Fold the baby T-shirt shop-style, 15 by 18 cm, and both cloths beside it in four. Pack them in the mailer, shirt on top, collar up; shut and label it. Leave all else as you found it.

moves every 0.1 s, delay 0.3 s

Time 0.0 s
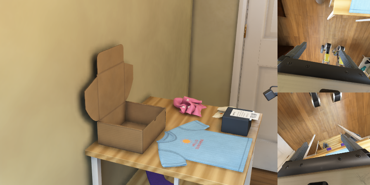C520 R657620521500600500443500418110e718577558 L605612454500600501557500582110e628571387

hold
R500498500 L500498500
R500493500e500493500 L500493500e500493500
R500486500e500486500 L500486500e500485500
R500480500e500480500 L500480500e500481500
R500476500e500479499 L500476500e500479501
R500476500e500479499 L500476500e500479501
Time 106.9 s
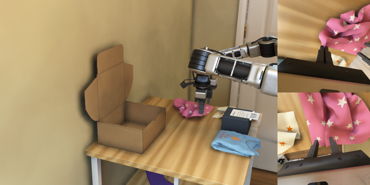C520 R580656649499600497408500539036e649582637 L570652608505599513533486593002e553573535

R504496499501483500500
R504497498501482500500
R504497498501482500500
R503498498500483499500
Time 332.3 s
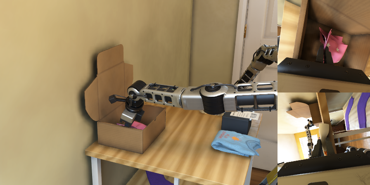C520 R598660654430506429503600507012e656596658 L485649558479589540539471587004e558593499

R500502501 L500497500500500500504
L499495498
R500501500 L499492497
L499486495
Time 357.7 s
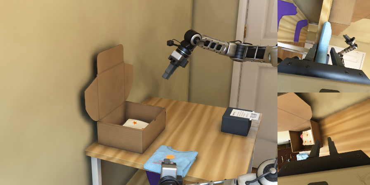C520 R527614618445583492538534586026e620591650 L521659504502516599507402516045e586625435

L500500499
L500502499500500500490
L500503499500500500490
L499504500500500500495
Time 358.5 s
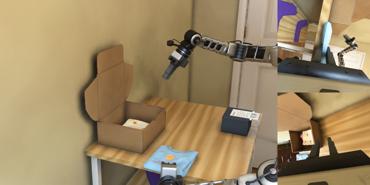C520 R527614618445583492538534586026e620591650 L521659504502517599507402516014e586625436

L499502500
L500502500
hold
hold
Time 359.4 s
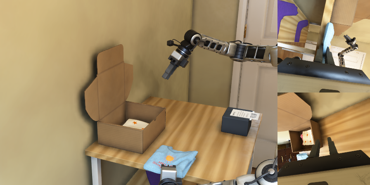C520 R527614618445583492538534586026e620591650 L521661503502516599507402516009e586626437

L501485503489500505500
L501483503488500506500
L502482504487500506500
L502481505487500506495
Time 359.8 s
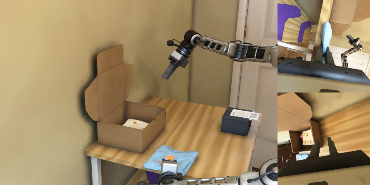C520 R527614618445583492538534586026e620591650 L521658504501526597512404526008e587623433

L502480506488500505500
L503480507488500505500
L503480507488500506500
L502480508489500505500
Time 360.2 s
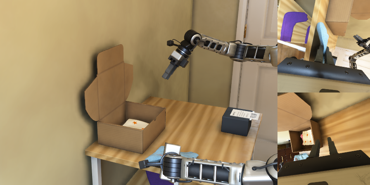C520 R527614618445583492538534586026e620591650 L522650506497544590520412544005e587615426

L502480508491501504500
L503479508492501504500
L503478509492500503500e492485500
L502478509492500503500
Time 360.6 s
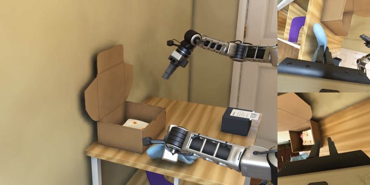C520 R527614618445583492539534586026e620591650 L523641510493558581526423558005e585607423

L502478509492500504500
L503479510492500504500
L503479510492500503500
L502478510493500503500
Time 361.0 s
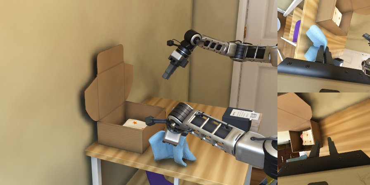C520 R527614618445583492539534586026e620591650 L524631513490567573530432567005e582601423

L501478510494501503500
L501478510495501502500
L502478510496500502500
L501478510496500502500
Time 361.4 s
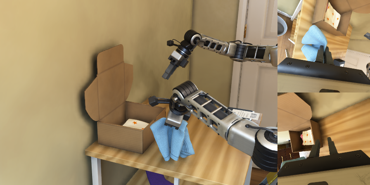C520 R527614618445583492539534586026e620591650 L525622518486575565533442574005e577598426

L501478511496500502500
L500478511496500502500
L500478510496500502500
L500482508497500501500
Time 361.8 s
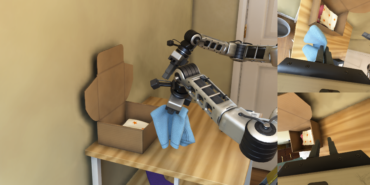C520 R527614618445583492539534586026e620591650 L526612522484578560535447577005e571594431

L500488506498500501500
L500494503
hold
hold
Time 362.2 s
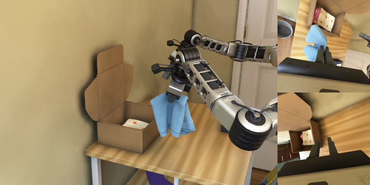C520 R527614618445583492539534586026e620591650 L526603526483581556536452580005e566590437

hold
hold
hold
hold
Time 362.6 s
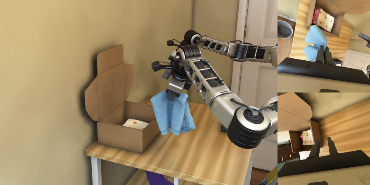C520 R527614618445583492538534586026e620591650 L526603527482581556536453580005e565589438

hold
hold
hold
hold
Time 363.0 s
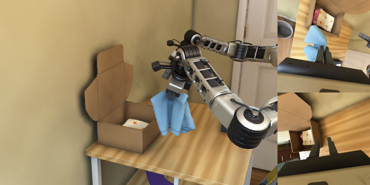C520 R527614618445583492538534586026e620591650 L526603527482581556537453580005e565589438

hold
hold
hold
hold
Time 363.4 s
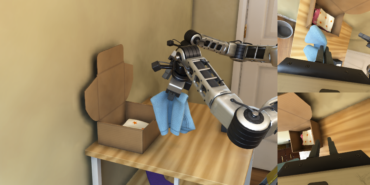C520 R527614618445583492538534586026e620591650 L526603527482581556537453580005e565589438

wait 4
R502499505501498501500 L502497506
R503498512503495502503 L505495512
R505496519504492504500 L507493519
R505495522505489505504 L508491524501500499500
R505496524505488505500 L509491526e490494519
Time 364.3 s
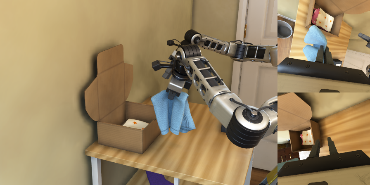C520 R528613619444583492536533587026e621591651 L526602528482581556537453580005e565589439

R505496523505488505500 L508492527501500500500e491494518
R504496522506488506500 L508493527502500500500e492494518
R502496521506488506504 L508494527
R501497519505489506500 L507495527501500499500
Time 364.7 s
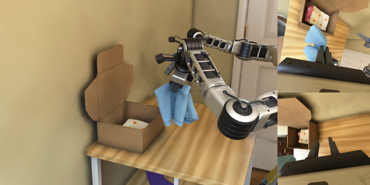C520 R530612629440579488519529594032e628591654 L530598539483581557536452580005e561587446

R501498517505489506500 L506496528502500499500
R500497517505489507500 L506496528
R498497516504489508500 L505497529502500500500
R498497515504489508500 L504497530502500499500
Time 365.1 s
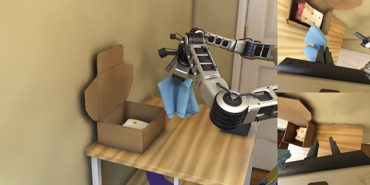C520 R531610638435575483500522598036e634590656 L533596551484580558536449579005e557585455

R497498514504489508503 L503497529502500499500
R496497514504489508500 L503498528502500499500
R495498514504489508500 L502498528502499499500
R494498512504489509500 L500499529503500500500
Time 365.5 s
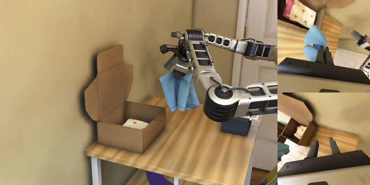C520 R530609645431568477481514597036e638591657 L535594564485578561535447577005e555584466

R494499510504490508500 L499499529503500500500
R495499508503492506500 L497501528503500499500
R496499506502494505503 L495501529503500499500
L494502530503500499500
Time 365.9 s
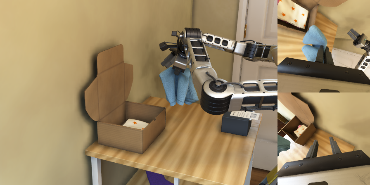C520 R528608650427560468464505593039e637592657 L536594577486576563534444575005e554583476

L493502530503500499500
L490503528503500499500e504497524
L488504526504499499500e504497522
L487504524504499499500
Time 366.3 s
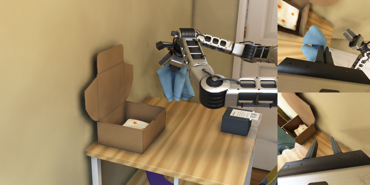C520 R527608652426557464457500590042e636594656 L533595590488574566533440573005e554583488

L487505522504500499500
L484507521504500498500
L481509521504500498500
L480512520504500499500
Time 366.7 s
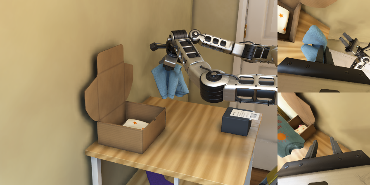C520 R527607652426557465457500590042e636594656 L528596601489571570532436570005e556583498

L481514519504500499500
L482516516504499498500
L484517512504499498500
L486521506505500498500
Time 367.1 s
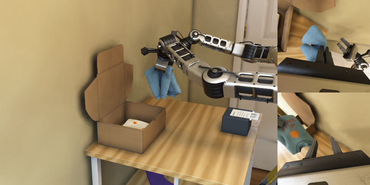C520 R527608652426557465457500590042e636594656 L520601610491567574530431566005e561583509

R500500500 L487524502506500498500
L488525498506499498500
L490523494506500498500
L489518487506500498500
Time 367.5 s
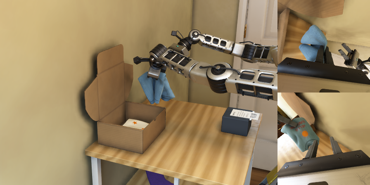C520 R527607652426557465457500590042e636594656 L513610614493562578528426561005e567583519

L489514481505500497500
L488511476503500498500
L489508475503500498500
L489508475503500498500
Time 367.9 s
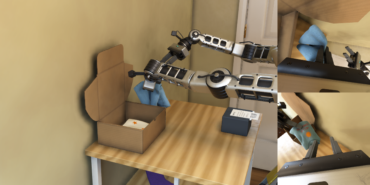C520 R527608652426557465457500590042e636594656 L508619610495555583525420555005e567587519

L489508476503500499500
L491506481502500499500
L494504486
L497501493
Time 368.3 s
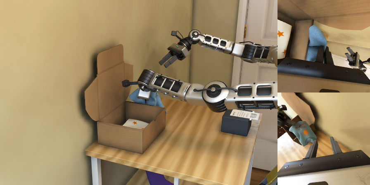C520 R527608652426557465457500590042e636594656 L503623599496552586523417551005e562596509

L499500498501500500500
L500500500
hold
hold
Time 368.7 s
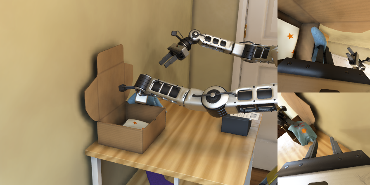C520 R527608652426557465457500590042e636594656 L501624594496551586522416550005e561598504

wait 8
L499501498
L498502495
L496503492499500500500
L495503490
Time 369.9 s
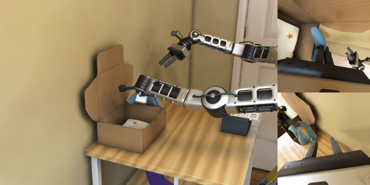C520 R527608652426557465457500590042e636594656 L501625594496550587523416549005e561599504

L495503489
L495504489
L495504490
L495504490499500501500
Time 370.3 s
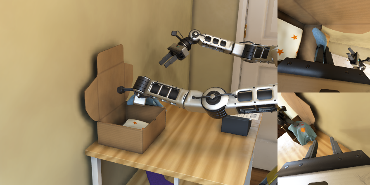C520 R527608652426557465457500590042e636594656 L499626591496551586523417550005e561599503

L495505489
L495504489498500501500
L495504489498500501500
L495504489497500501500
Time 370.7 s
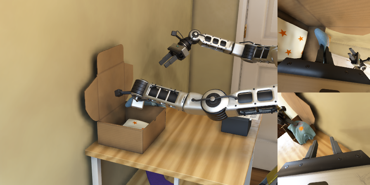C520 R527608652426557465457500590042e636594656 L497628586496552586523417551005e560600500

L495505489497500501500
L495504490498500501500
L497503492498500501500
L498502494
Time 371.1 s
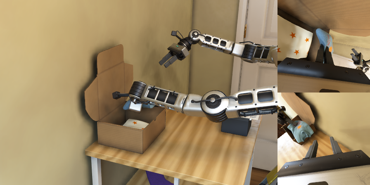C520 R527608652426557465457500590042e636594656 L495630581495555584524419554005e559600498

hold
L499501499
hold
hold
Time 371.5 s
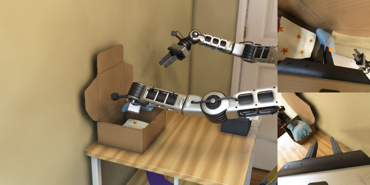C520 R527608652426557465457500590042e636594656 L493631578494556582525421556005e559600497

hold
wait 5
L499501497499499501500e497498495
L497502494497499501500e498498493
L494502491497498501500
